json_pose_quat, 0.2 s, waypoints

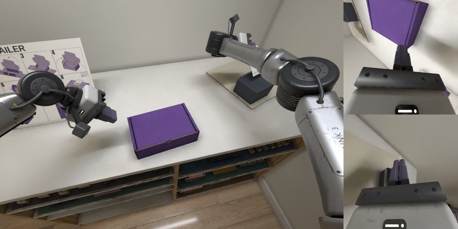R 648 -600 198, -17 -96 -24, -61 -9 79, 0. L 565 7 164, -8 -61 -79, 11 78 -62, 0. Base. Head -25 51. Camera 229 -32 525, 57 -27 -78, -43 -90 0
{"right": {"position": [0.648, -0.600, 0.198], "rotation": [0.600, 0.726, -0.308, 0.137], "gripper": 0.000}, "left": {"position": [0.565, 0.007, 0.164], "rotation": [0.022, -0.064, -0.943, 0.326], "gripper": 0.000}, "base": [0.000, 0.000, 0.000], "head": [-0.443, 0.891]}

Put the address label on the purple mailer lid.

{"right": {"position": [0.660, -0.595, 0.202], "rotation": [0.583, 0.750, -0.256, 0.179], "gripper": 0.003}, "left": {"position": [0.564, 0.007, 0.164], "rotation": [0.023, -0.065, -0.943, 0.326]}}
